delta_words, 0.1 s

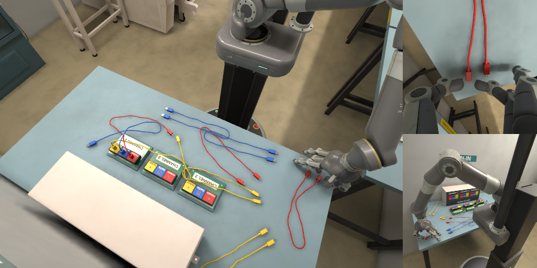R 482 815 271, 1 99 10, -64 -7 76, 20, tips 0 -24 158, 30 100 175, 0 19 159, -30 100 174. Base. Camera 839, 1 87 49, 100 -1 0

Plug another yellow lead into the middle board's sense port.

R left 1 up 21 tipaway 0 open 2t500500500i500515490m500501500r500516490 B500500500
